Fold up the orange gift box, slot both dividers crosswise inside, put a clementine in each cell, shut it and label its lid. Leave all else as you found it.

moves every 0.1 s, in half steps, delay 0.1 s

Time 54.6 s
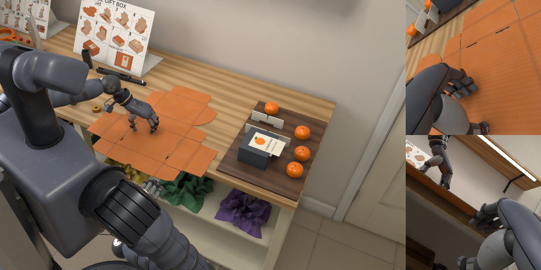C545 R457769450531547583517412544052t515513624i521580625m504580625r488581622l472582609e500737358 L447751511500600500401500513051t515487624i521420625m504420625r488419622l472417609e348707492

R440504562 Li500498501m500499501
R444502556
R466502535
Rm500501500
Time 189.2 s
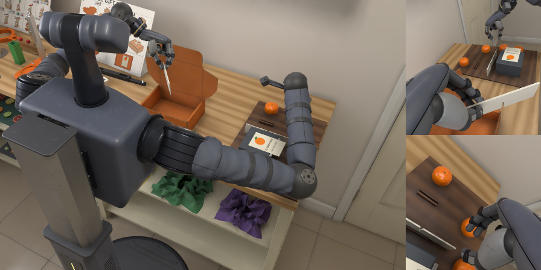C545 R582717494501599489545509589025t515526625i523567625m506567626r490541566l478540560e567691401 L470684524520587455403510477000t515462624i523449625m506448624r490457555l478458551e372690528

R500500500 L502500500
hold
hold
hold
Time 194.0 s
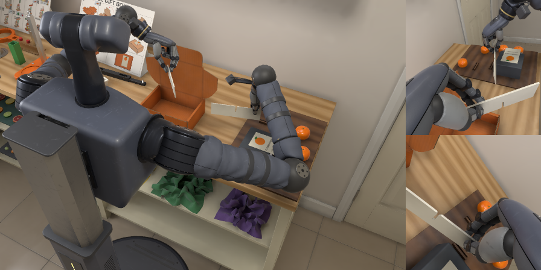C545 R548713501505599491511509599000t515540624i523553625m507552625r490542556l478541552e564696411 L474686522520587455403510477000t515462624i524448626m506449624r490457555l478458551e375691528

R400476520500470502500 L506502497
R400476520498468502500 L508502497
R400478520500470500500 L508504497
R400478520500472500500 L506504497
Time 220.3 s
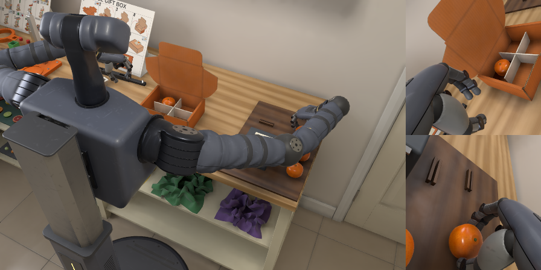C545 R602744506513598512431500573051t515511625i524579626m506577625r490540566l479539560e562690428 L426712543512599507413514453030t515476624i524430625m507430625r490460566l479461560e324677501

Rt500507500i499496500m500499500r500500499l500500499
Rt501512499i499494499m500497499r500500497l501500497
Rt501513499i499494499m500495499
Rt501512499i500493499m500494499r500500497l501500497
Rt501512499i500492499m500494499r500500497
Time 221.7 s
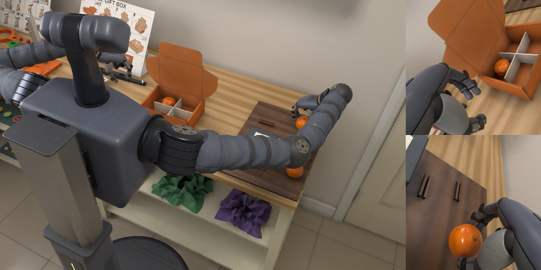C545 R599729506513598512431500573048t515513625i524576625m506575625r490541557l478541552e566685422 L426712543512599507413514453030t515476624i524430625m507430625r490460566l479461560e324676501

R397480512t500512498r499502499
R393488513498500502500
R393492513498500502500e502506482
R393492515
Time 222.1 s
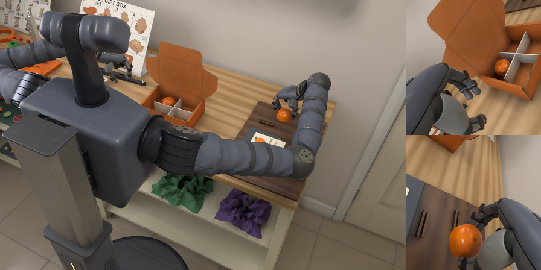C545 R578723508512599511432501573048t514513624i524576625m506575625r490543556l478541551e567688414 L426712543512599507413514453030t515476624i524430625m507430625r490460566l479461560e324676501

R395490514500502502500
R393490515499502504500
R393490513
R393492513
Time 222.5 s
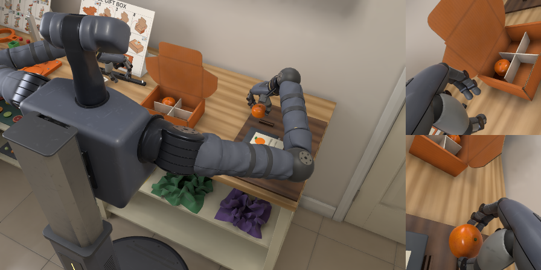C545 R554721511511599510433500574048t514513624i524576625m506575625r490543556l478541551e566689414 L426712543512599507413514453030t515476624i524430625m507430625r490460566l479461560e324677501

R393490515
R393490515498502502500
R395492514
R395494516498502502500e482506549
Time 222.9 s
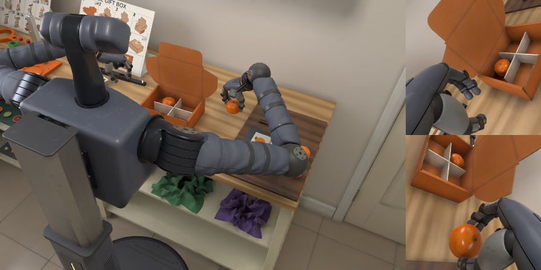C545 R530719514510599509433500575048t514513624i524576625m506575625r490543556l478541551e564692421 L426712543512599507413514453030t515476624i524430625m507430625r490460566l479461560e324677501

R396496518
R396500522498500502500
R397506528
R397510532500502502500t502512499i499493499l500501500
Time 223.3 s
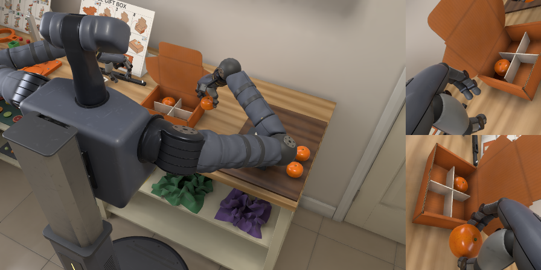C545 R507718518509599507434500575048t514513624i524576625m506575625r490543556l478541551e558694433 L426712543512599507413514453030t515476624i524430625m507430625r490460566l479461560e324676501

R397512532500502502500
R400514534498502502500
R400514534
R400516534500500502500
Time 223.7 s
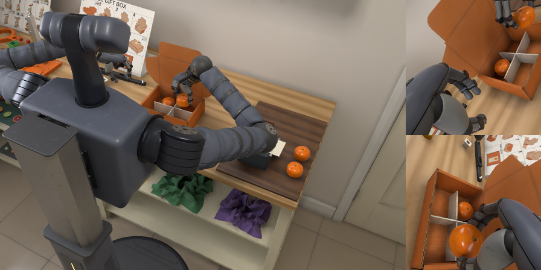C545 R484721526508599506435500576048t515513624i524576625m506575625r489543556l478542551e547698449 L425712543512599507413514453030t515476624i524430625m507430625r490460566l479461560e324676501

R405524531500500502500
R419536527500502502500
R450554517
R481568507
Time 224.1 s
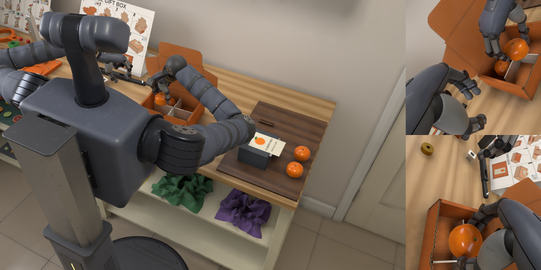C545 R463727533507600505436500576048t515513624i524576625m506575625r489543556l478542551e532701460 L425712543512599507413514453030t515476624i524430625m507430625r490460566l479461560e324676501

R498566500
R502556498
R502548498
R500540500
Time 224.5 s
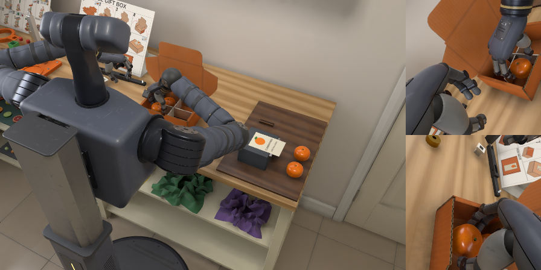C545 R460741534507600506436500577048t515513624i524576625m506575625r489543556l478542551e529707458 L426712543512599507413514453030t515476624i524430625m507430625r490460566l479461560e324676501

R502524500
hold
Rt500512499
hold
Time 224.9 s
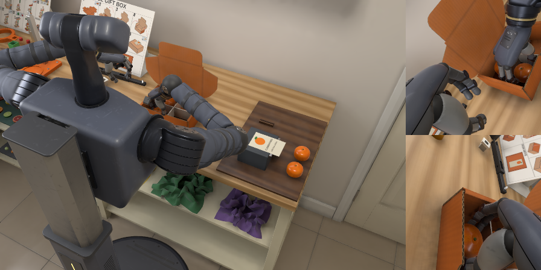C545 R460746534506600506436500577048t515513624i524576625m506575625r489543556l478542551e529709456 L425712543512599507413514453030t515476624i524430625m507430625r490460566l479461560e324676501

hold
hold
hold
hold
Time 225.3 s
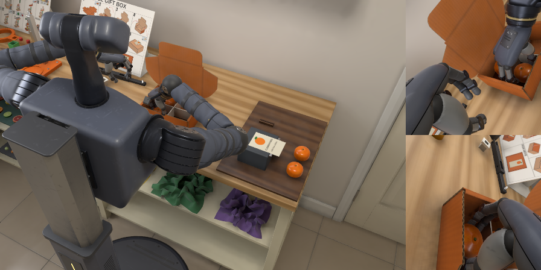C545 R460746534506600506436499577047t515513624i524576625m506575625r489543556l478542551e529709456 L425712543512599507413514453030t515476624i524430625m507430625r490460566l479461560e324676501

hold
hold
Rt500507500i499496500m500497499
Rt500501500i500499500m500499500
Rt500499500i500501500m500501500
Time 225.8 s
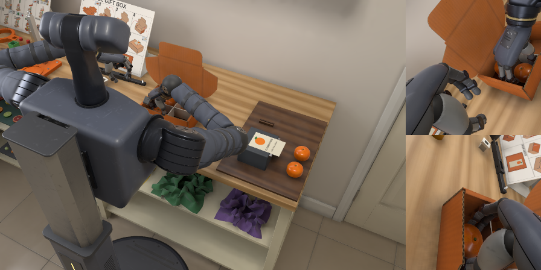C545 R460746534506600506436499577048t515513624i524576625m506575625r489543556l478542551e529709456 L425712543512599507413514453030t515476624i524430625m507430625r490460566l479461560e324676501

Rt500498500i500503500m500503500
Rt500498500
R500500500
Rt500500499
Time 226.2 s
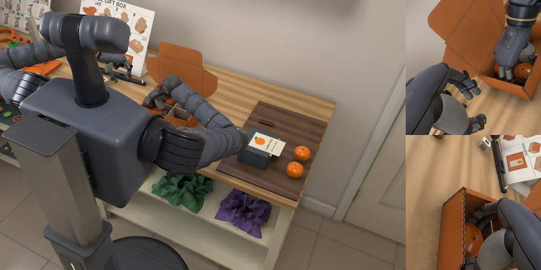C545 R461747534507600506436500577053t515510624i524579626m506578625r489543556l478542551e529710456 L425712543512599507413514453030t515476624i524430625m507430625r490460566l479461560e324676501

Rt500502500i500501500m500501500
R500500500m500503500r500499502l500500503
Rr500498506l501498505
Rt500501500l501498504
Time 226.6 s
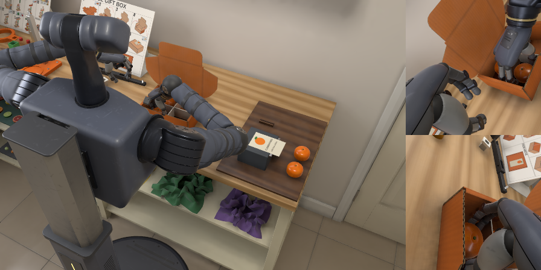C545 R461747534507600506436500577053t515511624i524580626m506579625r489543556l478542552e529710456 L425712543512599507413514453030t515476624i524430625m507430625r490460566l479461560e324676501

R500494500l501498503
R500464500
R500432500e511466519
R504412497r500500501
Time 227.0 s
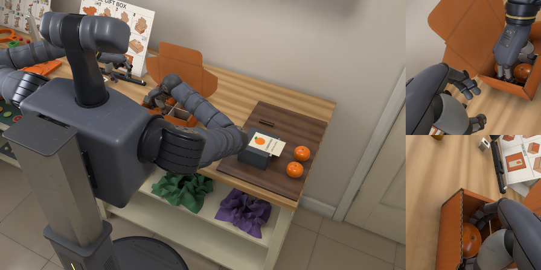C545 R461743534507600506436500577054t515512624i524581626m506581625r490541562l478540556e529708457 L425712543512599507413514453030t515476624i524430625m507430625r490460566l479461560e324676501

R517406494500502498500t500496500i500505500m500504500r500500502l500500502
R548428483499508496500t500490500i500511500m500511500r500499503
R581456473501512496500r500499503
R598474466501514496500r500500502l501500501
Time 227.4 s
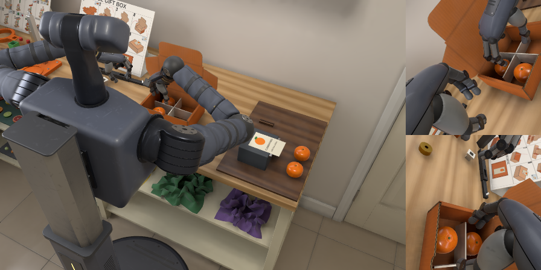C545 R465725532508599506438501578063t515508624i524586626m506586625r490541564l478539558e534700459 L425712543512599507413514453030t515476624i524430625m507430625r490460566l479461560e324676501

R602482464501514494500r500500501
R600486466501516494500l501500501
R600486466501516494500
R600486464501514494500
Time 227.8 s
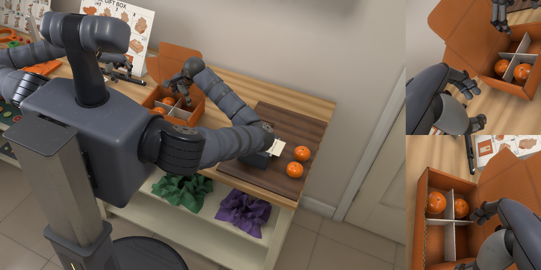C545 R488720524513599507447501585074t515502624i524591626m506592625r490540566l479539559e548698447 L426712543512599507413514453030t515476624i524430625m507430625r490460566l479461560e324676501

R600488462501514494500
R600494460501514494500
R599496458501514494500e544478421
R597498456501514494500e539476418
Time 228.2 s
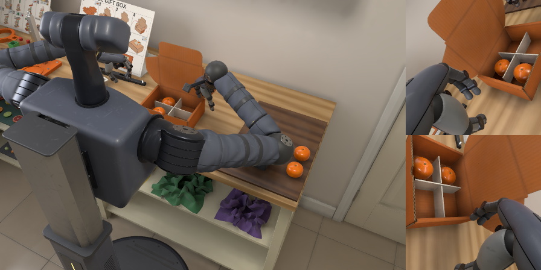C545 R510718516518598506457502590075t515502624i524591626m506592625r490540566l479539559e559695431 L426712543512599507413514453030t515476624i524430625m507430625r490460566l479461560e324676501

R597502454501514494500e533478415
R597504454503514495500
R597504454503514495500
R596506453501514494500
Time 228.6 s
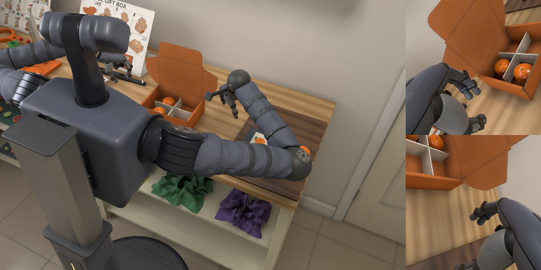C545 R532718506523597506467502594075t515502624i524591626m506592625r490540566l479539559e566689412 L425712543512599507413514453030t515476624i524430625m507430625r490460566l479461560e324676501

R596506452501512494500
R597504454501512496500
R597504454501514496500
R596504452501514494500
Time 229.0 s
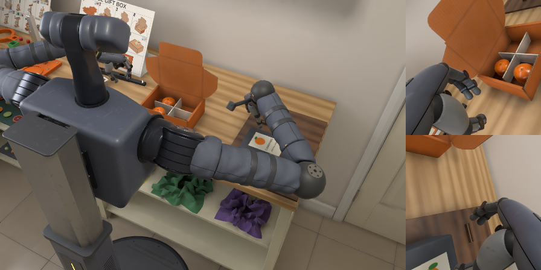C545 R554719496527596505477501597075t515502624i524591626m506592625r490540566l479539559e569683394 L425712543512599507413514453030t515476624i524430625m507430625r490460566l479461560e324676501

R596506453501514494500
R597504454501514494500
R595508455501514494500
R585524460501512496500
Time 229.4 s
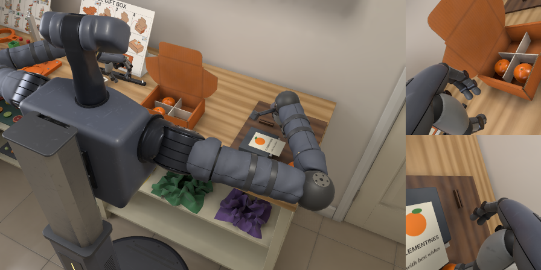C545 R576720485531595503487501599075t515502624i524591626m506592625r490540566l479539559e568675381 L425712543512599507413514453030t515476624i524430625m507430625r490460566l479461560e324676501

R572538468501508496500
R542528482502504498500
R513510494
hold
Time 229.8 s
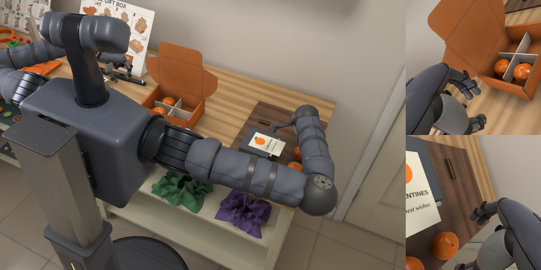C545 R591726478534594502494500600075t515502624i524591626m506592625r490540566l479539559e567671375 L426712543512599507413514453030t515476624i524430625m507430625r490460566l479461560e324676501

hold
hold
hold
R506536501
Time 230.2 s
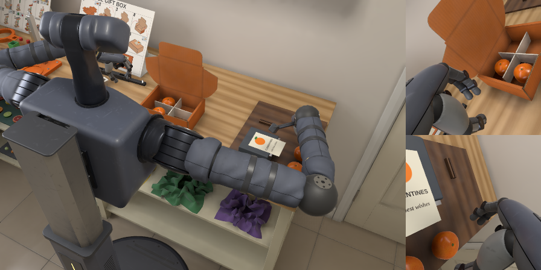C545 R591726478534594502494500600075t515502624i524591626m506592625r490540566l479539559e567671375 L425712543512599507413514453030t515476624i524430625m507430625r490460566l479461560e324676501

R512568502
R512568500
R510550501
R508540501
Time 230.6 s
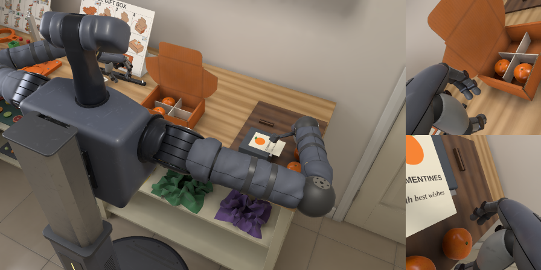C545 R594738478534594502494500600075t515502624i524591626m506592625r490540566l479539559e567674377 L426712543512599507413514453030t515476624i524430625m507430625r490460566l479461560e324676501

R504536499
R502524500
hold
hold
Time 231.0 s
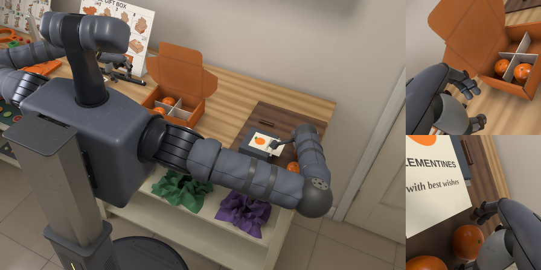C545 R594745479534594502494500600075t515502624i524591626m506592625r490540566l479539559e567678378 L426712543512599507413514453030t515476624i524430625m507430625r490460566l479461560e324676501

hold
Rt500506500i500496500m500495500
hold
Rt500506500i500496500m500495500
Rt500505500i500496500m500495500
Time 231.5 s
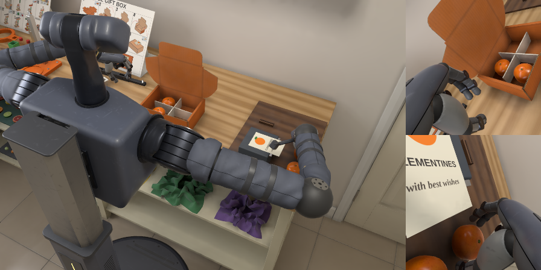C545 R594745479534594502494500600066t515507624i524588626m506587625r490540566l479539559e567678378 L426712543512599507413514453030t515476624i524430625m507430625r490460566l479461560e324676501

Rt500505500i500495500m500495500
Rt500505500i500496500m500495500
Rt500504500i500495500m500495500
Rt500504500i500495500m500495500
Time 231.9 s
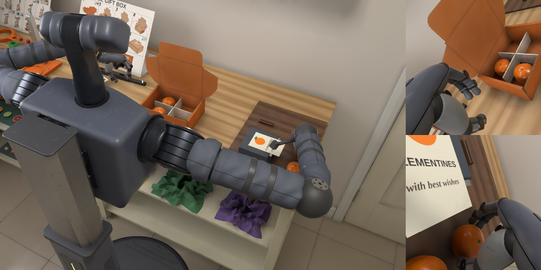C545 R594745478534594502494500600054t515513624i524583626m506581625r490540566l479539559e567678378 L425712543512599507413514453030t515476624i524430625m507430625r490460566l479461560e324676501

Rt500499500i500495500m500500501
Ri500495500m500501500
Rt500501500i500499500m500499500
Rt500507500i500499500m500496499r500500499l500500499
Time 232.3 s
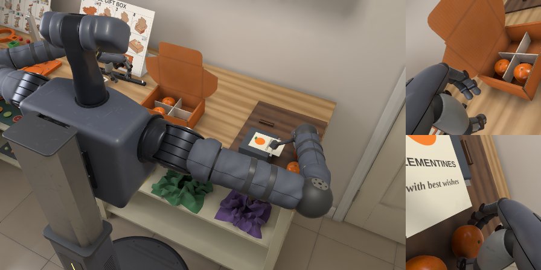C545 R594745479534594502494500600053t515512624i524577626m506581626r490540566l479539559e567678378 L425712543512599507413514453030t515476624i524430625m507430625r490460566l479461560e324676501

Rt500513499i499497499m500494499r500500497l500500497
Rt501513499i499495499m500494499
Rr500500497l501501497
Rt501512499i500494500m500493499r500500497
Rl501501498
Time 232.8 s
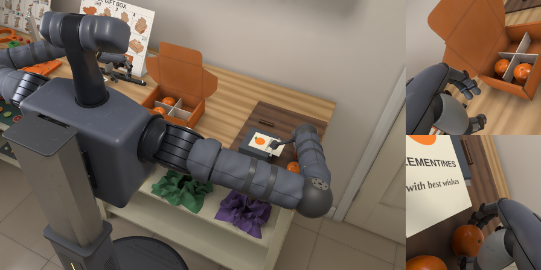C545 R594745478534594502494500600048t515515624i524578625m506579625r490540562l479540556e567678378 L426712543512599507413514453030t515476624i524430625m507430625r490460566l479461560e324676501

Rr500500497l500500498
hold
R498486498i499494499r500501497l500500498
R494460499
R488432500
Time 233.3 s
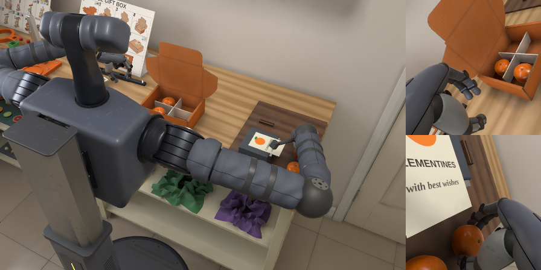C545 R594744478534594502494500600048t516515625i524577626m506578626r490540559l478540553e567677378 L426712543512599507413514453030t515476624i524430625m507430625r490460566l479461560e324676501

R484414500r500501499l500501499
R471414506500498500500
R448428519500494500500
R427452530500492498500r500501499l500501499
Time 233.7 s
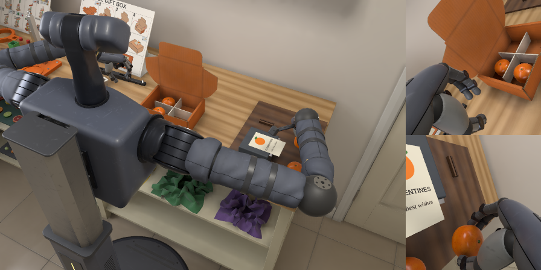C545 R590727479534594503493500600048t516515625i524577626m506578626r490542557l478541552e567672375 L425712543512599507413514453030t515476624i524430625m507430625r490460566l479461560e324676501

R415476540500490500500e507520533
R407490545500488500500e508526543
R405494545500486500500
R405496543500486500500
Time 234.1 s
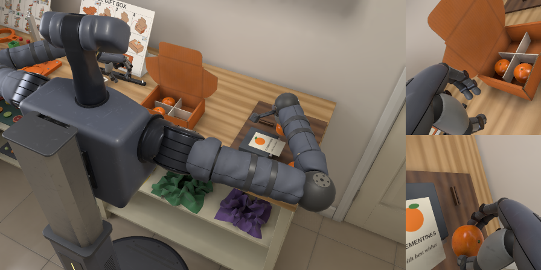C545 R572720487535594505486500599048t516515625i524577626m506578626r490542556l478542551e569675382 L426712543512599507413514453030t515476624i524430625m507430625r490460566l479461560e324676501

R407496543500488498500
R407496545502488498500
R407496545502486500500
R407496543500486500500
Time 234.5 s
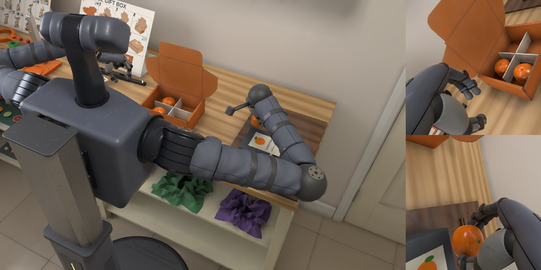C545 R551719497535593509476500597048t516515625i524577625m506578626r490542556l478542551e569684396 L426712543512599507413514453030t515476624i524430625m507430625r490460566l479461560e324676501

R405496543500488500500
R405494545500488500500
R407496543500486500500
R409498547502486500500
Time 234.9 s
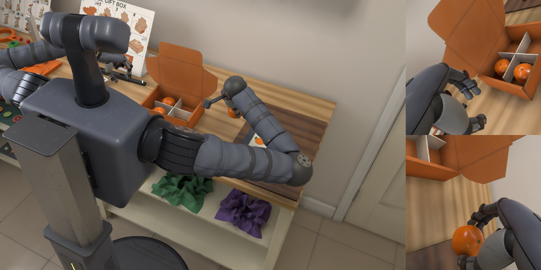C545 R530718507534593512467500594048t516515625i524577625m506578626r490542556l478542551e565692414 L426712543512599507413514453030t515476624i524430625m507430625r490460566l479461560e324676501

R410500549502484498500e465514585
R413504554502482498500
R420512561502480500500
R424518565500478500500
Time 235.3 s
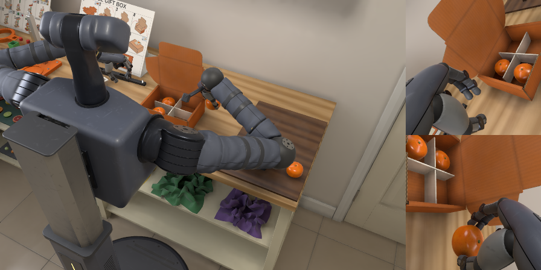C545 R510718518533593517455500589048t516515625i524577625m506578626r490542556l478542551e558696433 L426712543512599507413514453030t515476624i524430625m507430625r490460566l479461560e324676501

R429520568502478498500
R437528567502478498500
R444540560502480500500
R461554542502486500500
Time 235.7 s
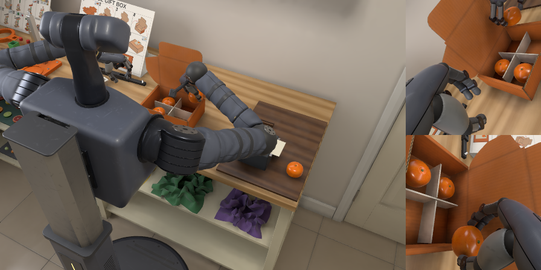C545 R494723534532592522441500581047t516515625i524577625m506578626r490542556l478542551e547699448 L425712543512599507413514453030t515476624i524430625m507430625r490460566l479461560e324676501

R482568519500492500500
R497568505
R502558498
R502548498
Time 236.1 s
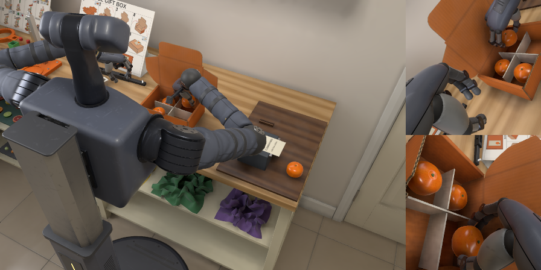C545 R489737540530592524436501576047t516515625i524577625m506578626r490542556l478542551e541704450 L425712543512599507413514453030t515476624i524430625m507430625r490460566l479461560e324676501

R502544498
R502532500t499512498i500496499r499501500
R500514500
hold
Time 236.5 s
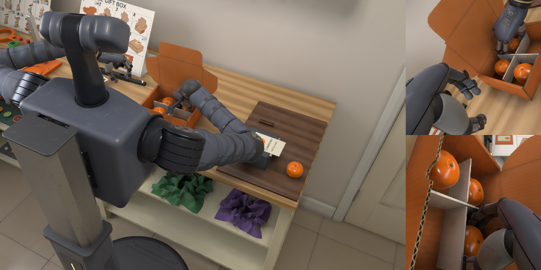C545 R489746540530592525436500576047t515515625i524576625m506578626r490543556l478542551e540708448 L425712543512599507413514453030t515476624i524430625m507430625r490460566l479461560e324676501

R500504498500500500500
Rt502512499
hold
hold
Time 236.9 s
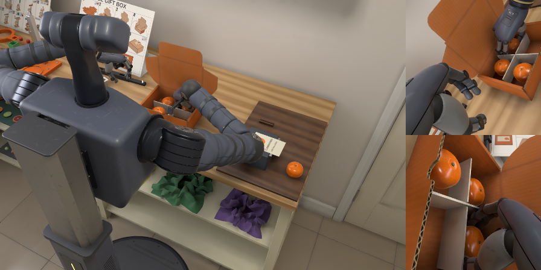C545 R489746540530592526435500576047t514515624i524576625m506578626r489543556l478542551e540708447 L425712543512599507413514453030t515476624i524430625m507430625r490460566l479461560e324676501

hold
hold
hold
R502504500t502507499i500498500m500496499
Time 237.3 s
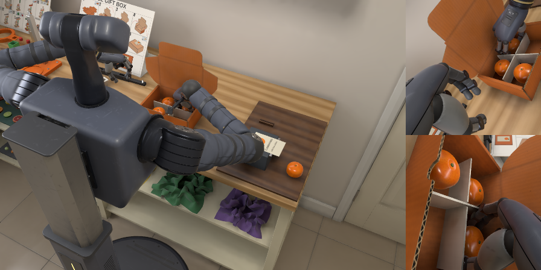C545 R489746540530592526435500576047t514515624i524576625m506578626r489543556l478542551e540708447 L425712543512599507413514453030t515476624i524430625m507430625r490460566l479461560e324676501

Rt500501500i500499500m500499500
Rt500499500i500501500m500501500
Rt500498500i500503500m500503500
hold
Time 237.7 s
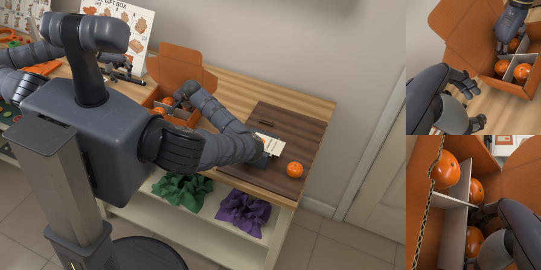C545 R489746540530592525435500576051t514513624i524577625m506579626r489543556l478542551e540708447 L425712543512599507413514453030t515476624i524430625m507430625r490460566l479461560e324676501

hold
hold
hold
R500466500e509480509
R500430500
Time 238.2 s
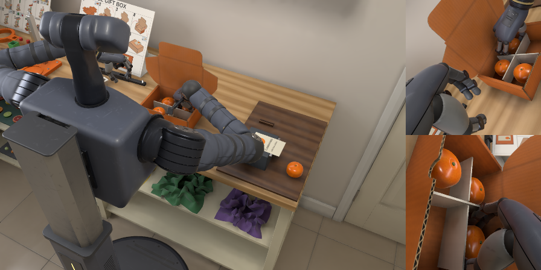C545 R489746539530592525436500576053t514512624i524579625m506581625r489543556l478542551e540708447 L425712543512599507413514453030t515476624i524430625m507430625r490460566l479461560e324676501

R502410498500502500500r500499502l500499501
R509408489498502502500t501497500i500505500m500503500r500500504l501498505
R532424467497508506500t501490500i500512500m500511500r500499504l500499503
R555446444493514511500m500510500l501498505
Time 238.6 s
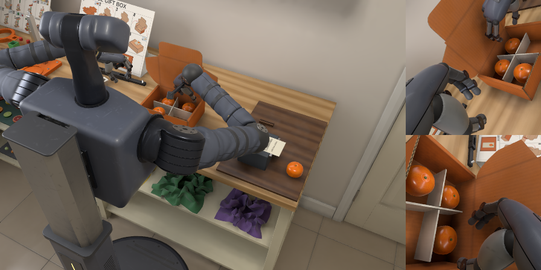C545 R491727538529593524437499577058t515510624i524582625m506583625r489543559l478541554e543701450 L425712543512599507413514453030t515476624i524430625m507430625r490460566l479461560e324676501

R567464430492516513500r501497504l500500503
R573474427494516513500
R575482427493516511500t500499500r500498503l501500502
R577486429493516511500r500500503l501499502
